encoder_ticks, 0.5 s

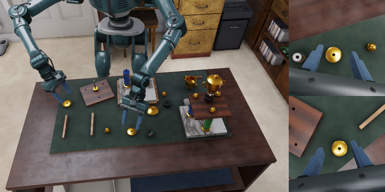R joints 80 40 -97 78 -82 58 -39, 559 -170 74, 12 34 -93, 96 -29 1, 57. L joints 85 25 -110 58 -93 39 20, 690 176 75, 50 -17 -85, -32 -95 0, 57. Torso joints 403. Base. Camera 1251 302 925, -65 -7 -76, -11 99 -1
2963,2498,946,2938,1116,2709,1610,57,3016,2334,799,2706,989,2488,2280,57,403,0,0,2048

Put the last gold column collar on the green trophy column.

2940,2491,944,2918,1112,2691,1594,57,3016,2334,798,2708,988,2487,2281,57,403,0,0,2048
